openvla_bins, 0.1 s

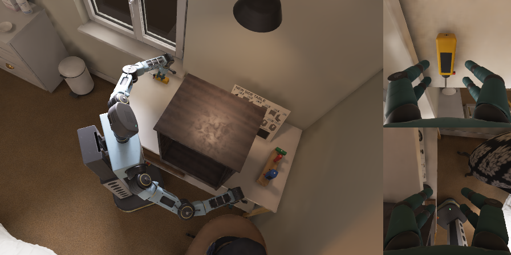R 235 459 1591, -8 40 91, -36 84 -40, 50, tips 18 -33 131, 19 33 131, -19 33 132, -19 -33 131. L -230 -414 1940, -31 28 91, -42 82 -40, 64, tips 19 40 131, 19 -40 131, -19 -40 131, -19 40 131. Base. Camera 2448, 8 -40 -91

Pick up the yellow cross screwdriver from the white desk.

128 128 128 128 128 128 115 128 128 128 128 128 128 128 128 128 128 128 128 128 128 129 128 128 128 145 128 128 128 128 128 128 128 128 128 128 128 128 128 128 128
